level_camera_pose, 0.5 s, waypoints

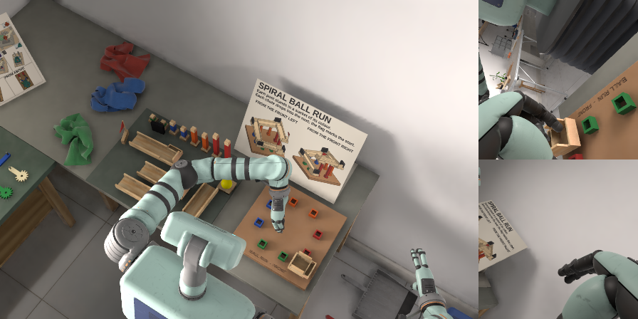R 486 1458 475, 1 82 57, 2 -57 82, 81, tips 13 -10 103, 18 89 104, 3 90 105. L 147 1641 689, 29 96 -7, 16 3 99, 27, tips 13 -12 105, 13 -66 106, 5 -37 63. Base. Camera 2501, 1 87 49, 100 -1 0
R622864369501582557502443582081t500500500i500500500m500500500 L537910422529596493516503599027t500500500i500500500m500500500 B500500500

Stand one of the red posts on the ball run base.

R621864369502582557502443582081 L523906445520598502480502598020t500496500i500505500m500501500
